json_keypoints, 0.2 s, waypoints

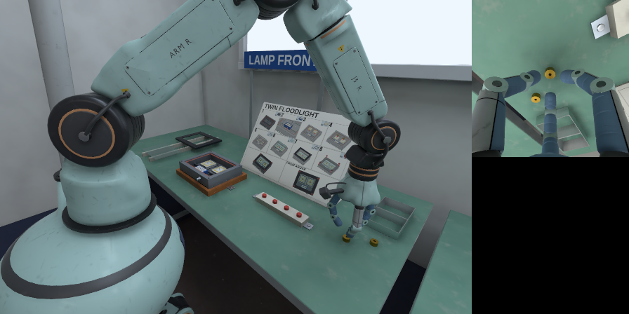R 436 -266 47, 0 0 -100, 81 59 0, 32, tips 0 -24 146, 21 12 147, -21 12 146. Base. Camera -64 -452 450, 55 73 -41, 80 -60 -1
{"arm": {"points": [436.0, -265.7, 167.4, 414.7, -281.3, 47.5, 456.5, -250.6, 47.3], "thumb": [0.0, -23.7, 146.4], "index": [20.8, 12.1, 146.7], "middle": [-20.8, 12.0, 146.2]}, "base": [0.0, 0.0, 0.000]}

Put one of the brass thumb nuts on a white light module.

{"arm": {"points": [435.8, -265.7, 166.7, 414.6, -281.9, 46.8, 456.6, -251.0, 46.5], "thumb": [0.0, -23.9, 146.4], "index": [21.0, 11.9, 145.5], "middle": [-21.0, 12.7, 145.6]}, "base": [-0.7, -0.1, 0.000]}
